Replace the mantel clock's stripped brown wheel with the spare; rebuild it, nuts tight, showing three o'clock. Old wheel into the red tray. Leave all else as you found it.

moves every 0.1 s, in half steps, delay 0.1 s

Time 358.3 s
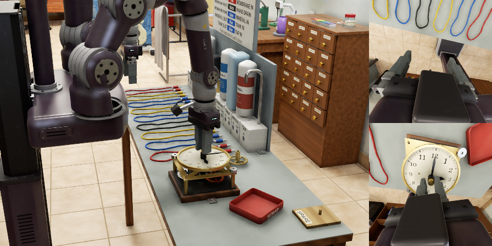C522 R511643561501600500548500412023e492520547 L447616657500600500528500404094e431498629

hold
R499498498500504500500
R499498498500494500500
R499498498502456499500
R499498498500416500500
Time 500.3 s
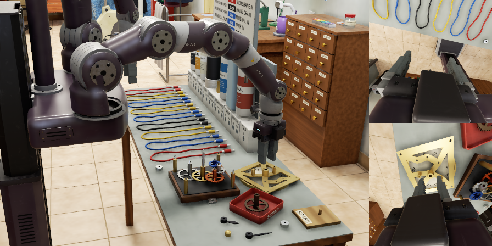C522 R561657571500600500418500443031e514556547 L447616657500600500528500404094e430499626

R497540499
R499532498
R499520498
R499508498
hold
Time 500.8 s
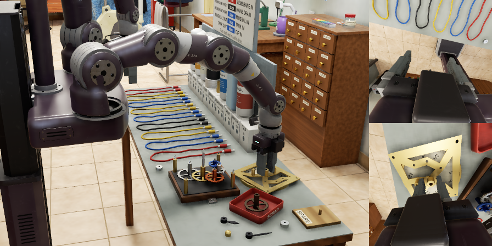C522 R561667571499600500419500441031e514565548 L447616657500600500528500404094e430499626

hold
R499498498500498500469
hold
hold
hold
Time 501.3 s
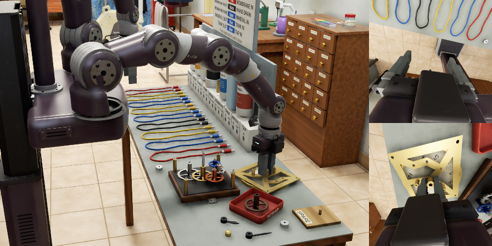C522 R561667571500600500419500441020e514565548 L447616657500600500528500404094e430499626

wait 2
R499476498
R497450499
R493418497502490499500
R481400493500478500500
R460398490500466500500
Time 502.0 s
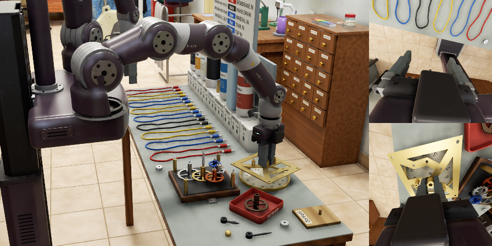C522 R560657571500600501422501437020e513556547 L447616657500600500528500404094e430499626

R439410487498458501500
R419426481498450501500
R408440479498446501500
R398458475499444503500
R393474474499444503500
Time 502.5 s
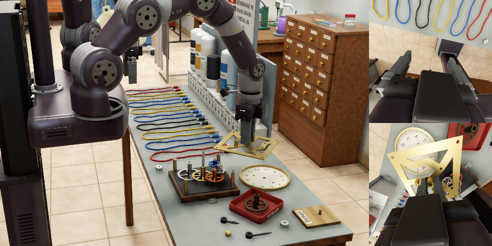C522 R542638567501600500455501411020e503530545 L447616657500600500528500404094e430499626

R391486475499444503500
R393492474499444503500
R407498477499446503500
R423502480498450501500e477480505 Le499500498
R449508488500456500500
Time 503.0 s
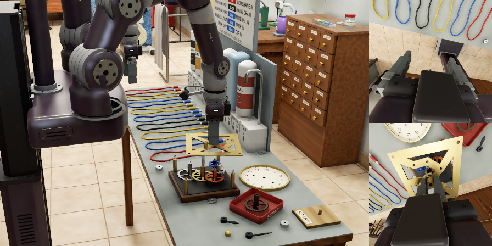C522 R516636561500600500504500400020e491517544 L447616657500600500528500404094e430499626

R473510491501464502500
R488506496501478502500
R496500498500492500500
hold
hold
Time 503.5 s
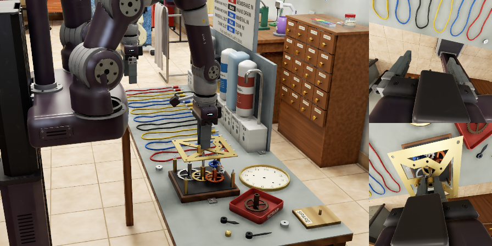C522 R511638560500600500526500403020e490517545 L447616657500600500528500404094e430499626

R497506499
R497516499
R499518498
R499512498
R499506498
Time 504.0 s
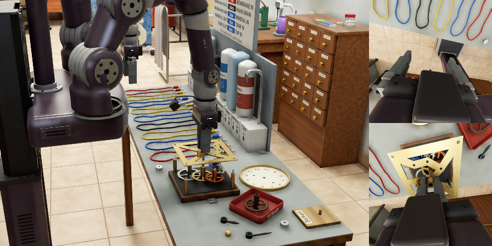C522 R511642560500600500525500403020e491519546 L447616657500600500528500404094e430499626

hold
hold
hold
R499512498
R499528498
R497534499
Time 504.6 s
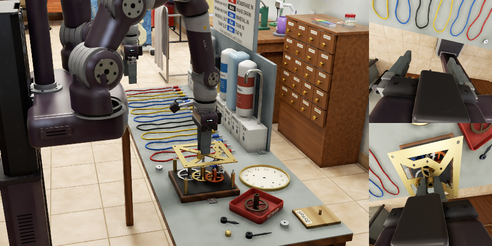C522 R511644560500600500525500403020e492521547 L447616657500600500528500404094e430499626

R496528498
R498518497501502497500
R499510498
R497504499500500500500
hold
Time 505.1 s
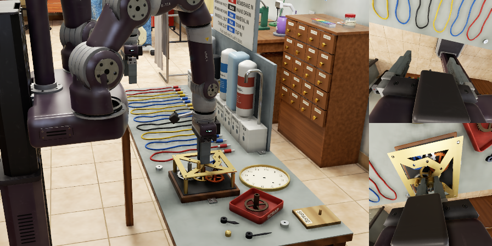C522 R511651561501600500525500403020e495527549 L447616657500600500528500404094e430499626

hold
hold
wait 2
R499502498
R499508498
R499506498
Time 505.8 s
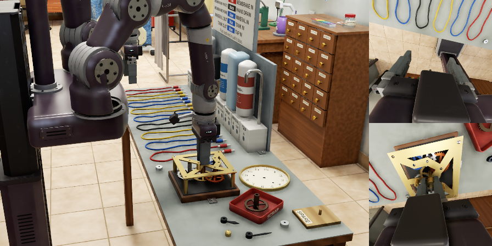C522 R511652561501600500525500403020e495528549 L447616657500600500528500404094e430499626

hold
hold
R498498497
R498498497500500500514
R499498498500500500511
hold
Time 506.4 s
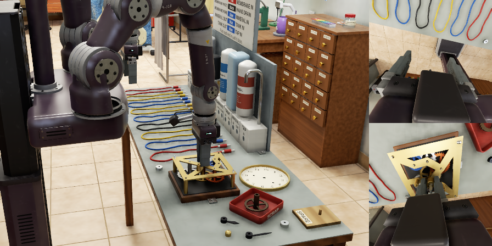C522 R511653560501600500525500403033e496529549 L447616657500600500528500404094e430499626

hold
R498494497
R498474497
R499452498
R499436498
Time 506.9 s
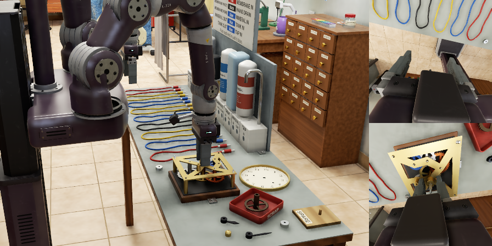C522 R511651560501600500525500403031e495527549 L447616657500600500528500404094e430499626

R505432492500498500500
R523450473500488500500
R543478453500476500500
R563504436498466501500
R573520425498456501500
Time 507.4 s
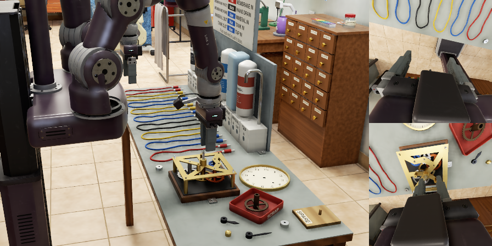C522 R516638556501600501533500406031e492517541 L447616657500600500528500404094e430499626

R574530419500450500500
R575534421500446500500
R575534421499442498500
R575534421499440498500
R574534419499440498500
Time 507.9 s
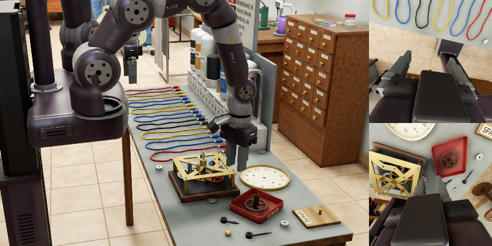C522 R535646536499600501571501430031e505526528 L447616657500600500528500404094e430499626

R575534421498440497500
R573534422498442497500
R572534423499444498500
R564530430499446498500
R553526442501448497500
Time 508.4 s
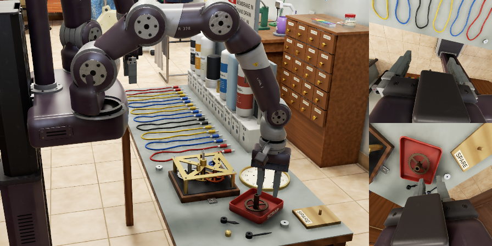C522 R555655516499600501597501475031e516540515 L447616657500600500528500404094e430499626

R538516459501454497500
R521510477498462497500
R510504489498476497500
hold
R500498500
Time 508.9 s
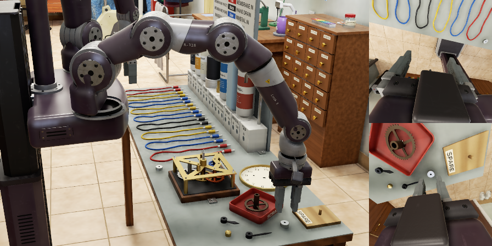C522 R563659506500600500599500512031e519548509 L447616656500600500528500404094e430499626

hold
R500502500
R500518500
R500534500
R498546501
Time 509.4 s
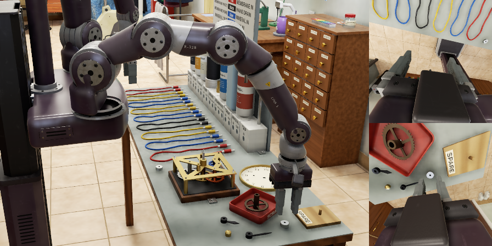C522 R564662506500600500599500512031e519550509 L447616656500600500528500404094e430499626

R500548500
R497536499
R497522499
hold
hold
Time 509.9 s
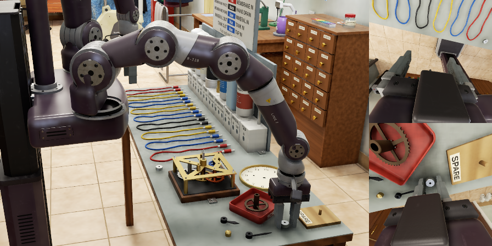C522 R564671507500600500599500512031e521559509 L447616656500600500528500404094e430499626

hold
R498500501500500500469
hold
R499498498
hold
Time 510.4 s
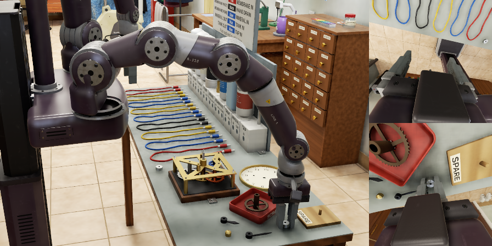C522 R564671507500600500599500512020e521560509 L447616656500600500528500404094e430499626

hold
R498498501
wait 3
R497474499
R495450503500498500500
R482432524500486500500
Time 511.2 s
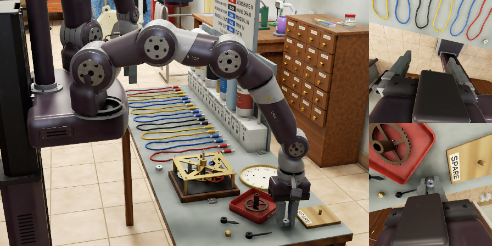C522 R564668507500600500599500512020e520558509 L447616656500600500528500404094e430499626

R464430547500468500500
R447438570500450500500
R437452583501438502500
R431464589499428503500
R431470589499422503500
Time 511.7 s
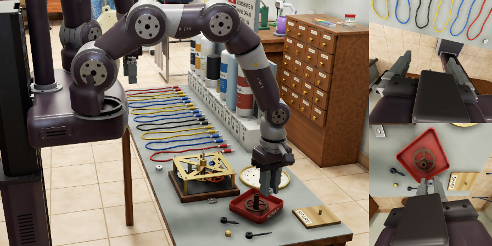C522 R553653522501600500587499549020e515539518 L447616657500600500528500404094e430499626

R431470592501418502500
R433474588502418503500
R439482579502420503500
R450492566501426502500
R466506543501434502500
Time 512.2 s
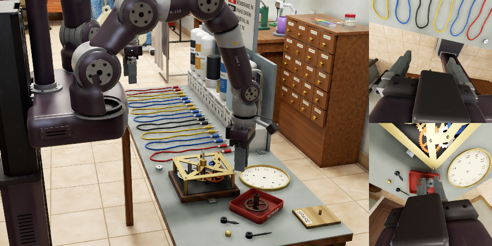C522 R536648545500600499533501594020e506529533 L447616657500600500528500404094e430499626

R482514521501444502500
R493512507503466501500
hold
hold
hold
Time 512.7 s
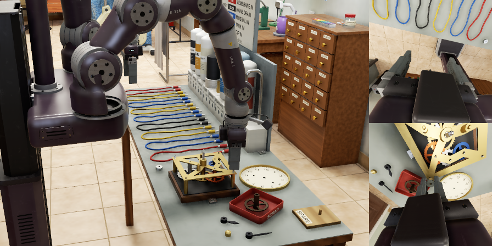C522 R533650549500600500501500600020e505530538 L447616657500600500528500404094e430499626

R498502497
R500508496
R501510497
R499508498
R499504498
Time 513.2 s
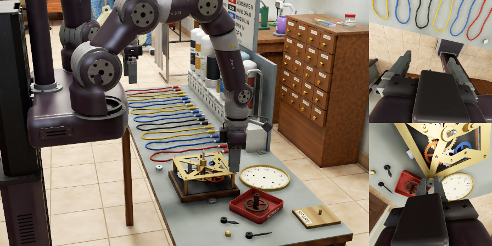C522 R533652549500600500501500600020e505531538 L447616657500600500528500404094e430499626

hold
hold
hold
R497504499
R497510499500508500500
R499508498500546500500
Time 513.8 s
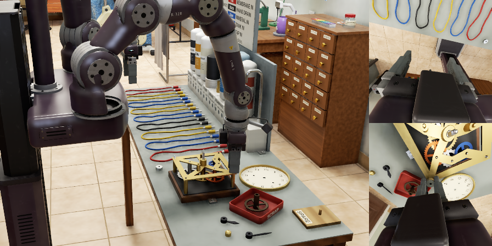C522 R533653549500600500501500600020e506532538 L447616657500600500528500404094e430499626

R499502498500590500500
R499502498500612500500
R499502498500616500500
R499502498500616500500
R499502498500618500500
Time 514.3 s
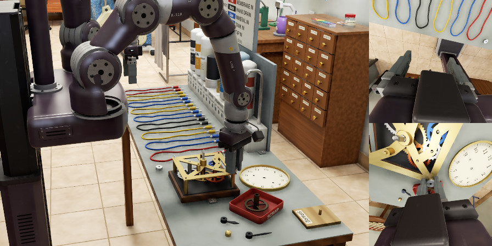C522 R533653549500600500576500565020e506533538 L447616657500600500528500404094e430499626

R499502498498616501500
R499502498498618501500
R499502498500618500500
R499502498500618500500
R499502498500618500500
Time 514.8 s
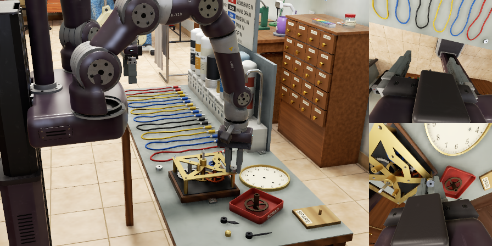C522 R533653549500600500594500467020e506533538 L447616657500600500528500404094e430499626

R499502498500618500500
R499502498500618500500
R499502498500618500500
R499502498500616500500
R499502498500618500500
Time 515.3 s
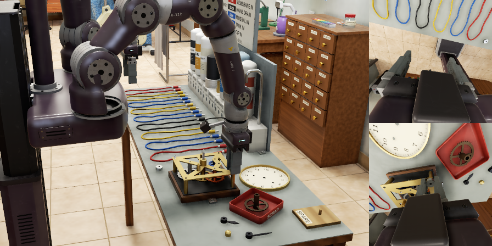C522 R533653549500600500517500401020e506533538 L447616657500600500528500404094e430499626

R499502498500616500500
R499502498500618500500
R499502498500618500500
R499502498500616500500
R499502498500618500500
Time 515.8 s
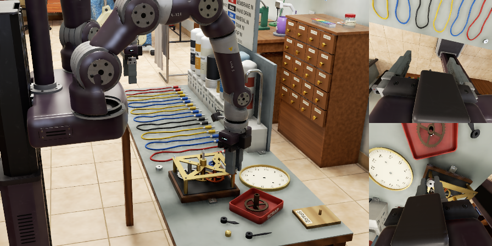C522 R533653549500600500423500436020e506533538 L447616657500600500528500404094e430499626

R499502498500620500500
R499502498500618500500
R499502498500616500500
R499502498500616500500
R499502498500612500500
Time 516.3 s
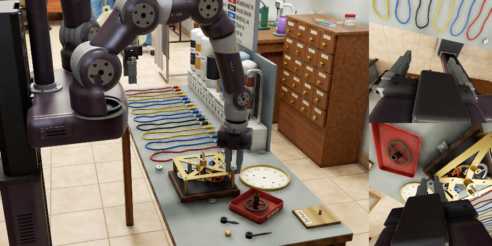C522 R533653549500600500407500536020e506533538 L447616657500600500528500404094e430499626

R499502498500572500500
hold
hold
hold
R499502498500502500514
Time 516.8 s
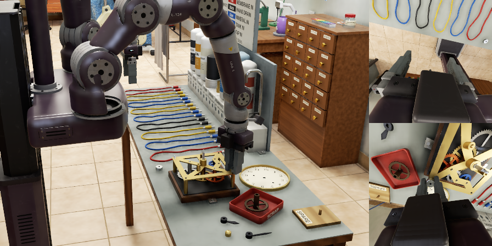C522 R533653549500600500429500571020e506533538 L447616657500600500528500404094e430499626

R499502498500502500508
hold
hold
R497498499500474500500
R497498499500430500500
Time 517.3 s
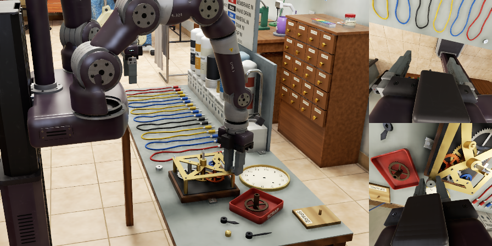C522 R533654549500600500429500570028e506533538 L447616657500600500528500404094e430499626

R499498498500396500500
R499498498500384500500
R499498498501382502500
R499498498501384502500
R499498498500386500500
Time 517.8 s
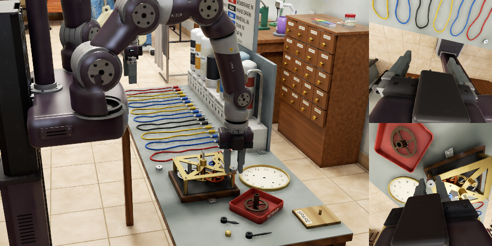C522 R533654549500600500401500483028e506533538 L447616657500600500528500404094e430499626

R499498498500384500500
R499498498500384500500
R499498498500384500500
R497498499501384502500
R497498499501384502500
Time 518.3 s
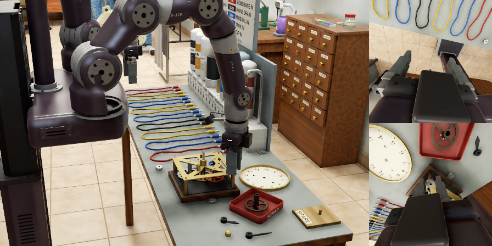C522 R533654549500600500467500406028e506533538 L447616657500600500528500404094e430499626

R499498498500386500500
R499498498502384499500
R499498498500384500500
R499498498500384500500
R499498498500384500500
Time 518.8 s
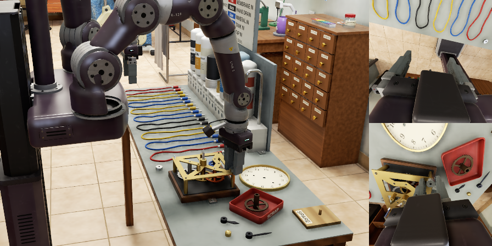C522 R533653549500600500565500424028e506533538 L447616657500600500528500404094e430499626

R499498498500384500500
R499498498500384500500
R499498498500384500500
R499498498500384500500
R497498499500384500500
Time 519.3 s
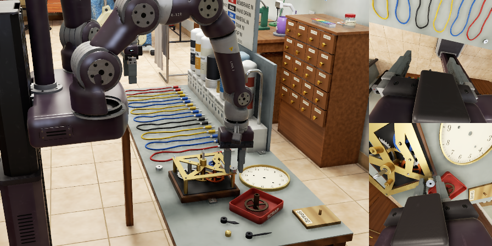C522 R533653549500600500598500519028e506533538 L447616657500600500528500404094e430499626

R497498499500384500500
R499498498500384500500
R499498498500384500500
R499498498503384501500
R499498498503410501472
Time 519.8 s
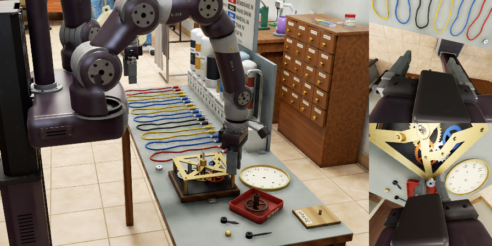C522 R533653549500600500530500595028e505533538 L447616657500600500528500404094e430499626

R499498498500456500500
hold
hold
R499500498500526500500
R499500498500570500500
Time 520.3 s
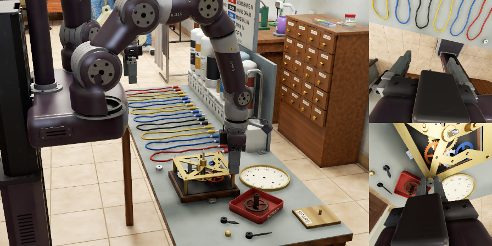C522 R533653549500600500502500600020e506533538 L447616657500600500528500404094e430499626

R499500498500604500500
R499500498500614500500
R499500498500616500500
R499500498499618498500
R499500498499616498500
